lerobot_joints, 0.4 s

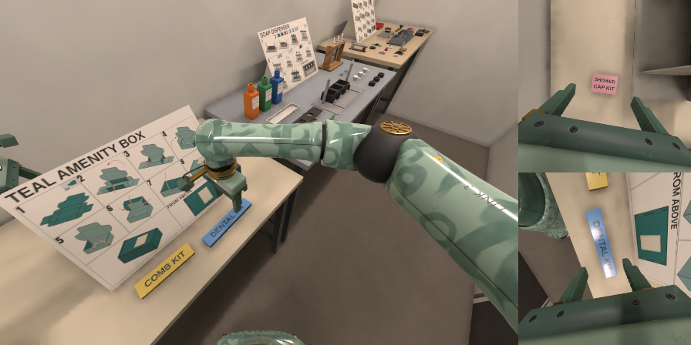R joints 89 -3 -94 77 113 -101 -27, 452 86 886, -1 1 -100, 65 76 0, 63. L joints 103 82 -111 73 138 -78 -46, 461 565 907, 22 -28 -93, -78 -63 1, 100. Torso joints 302. Base. Head 0 49. Camera 158 0 1335, 66 0 -75, 0 -100 0
{"right_j1.pos": 89.1, "right_j2.pos": -3.3, "right_j3.pos": -94.2, "right_j4.pos": 76.6, "right_j5.pos": 113.4, "right_j6.pos": -100.7, "right_j7.pos": -27.5, "right_grip.pos": 57, "left_j1.pos": 103.3, "left_j2.pos": 81.8, "left_j3.pos": -111.2, "left_j4.pos": 72.7, "left_j5.pos": 137.9, "left_j6.pos": -77.6, "left_j7.pos": -45.9, "left_grip.pos": 91, "t1.pos": 301.8, "forward.pos": 0.0, "left.pos": 0.0, "turn_left.pos": 0.0, "pan.pos": 0.0, "tilt.pos": 48.7}

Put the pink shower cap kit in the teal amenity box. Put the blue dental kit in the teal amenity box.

{"right_j1.pos": 89.1, "right_j2.pos": -3.3, "right_j3.pos": -94.3, "right_j4.pos": 76.5, "right_j5.pos": 113.4, "right_j6.pos": -100.7, "right_j7.pos": -27.5, "right_grip.pos": 57, "left_j1.pos": 105.7, "left_j2.pos": 83.0, "left_j3.pos": -120.0, "left_j4.pos": 72.6, "left_j5.pos": 138.6, "left_j6.pos": -70.4, "left_j7.pos": -50.9, "left_grip.pos": 91, "t1.pos": 302.2, "forward.pos": 0.0, "left.pos": 0.0, "turn_left.pos": 0.0, "pan.pos": 0.0, "tilt.pos": 48.7}
